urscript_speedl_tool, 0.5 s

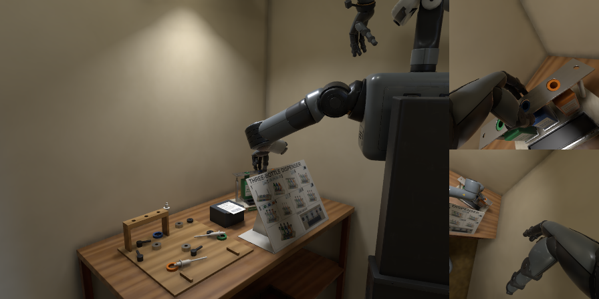R 540 -108 1251, 36 92 -18, -11 23 97, 96, tips 17 -13 122, 29 106 123, 6 107 125, -18 107 121. L 187 471 1550, -1 100 1, 35 2 -94, 43, tips 17 -18 124, 26 -77 125, 6 -77 125, -14 -43 56. Base. Camera 653, 0 23 97, 100 1 0

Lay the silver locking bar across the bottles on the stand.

speedl(in_tool([0.000, 0.000, 0.000, 0.00, 0.00, 0.00]), a=5) # right
rq_move(0) # right
set_thumb([0.000, 0.000, 0.000]) # right
set_index([0.000, 0.000, 0.000]) # right
set_middle([0.000, 0.000, 0.000]) # right
set_ring([0.000, 0.000, 0.000]) # right
speedl(in_tool([-0.001, -0.001, 0.004, 0.00, 0.00, 0.00]), a=5) # left
rq_move(179) # left
set_thumb([0.000, 0.000, 0.000]) # left
set_index([0.000, -0.002, 0.000]) # left
set_middle([0.000, 0.000, 0.000]) # left
set_ring([0.000, 0.000, 0.000]) # left
set_base([0.000, 0.000, 0.000])
